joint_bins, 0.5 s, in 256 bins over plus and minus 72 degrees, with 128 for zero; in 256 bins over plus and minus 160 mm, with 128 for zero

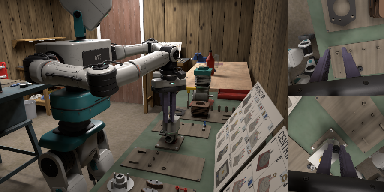R joints 87 13 -79 84 -94 100 120, 475 -19 127, 0 0 -100, -76 -65 0, 18. L joints 98 64 -98 124 -88 87 -29, 373 264 96, 0 0 -100, 100 3 0, 30. Torso joints 391. Base. Camera 732 -863 480, -38 88 -28, 92 39 -3

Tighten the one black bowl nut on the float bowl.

127 128 128 128 128 128 153 16 128 128 128 128 128 128 128 60 128 128 128 128
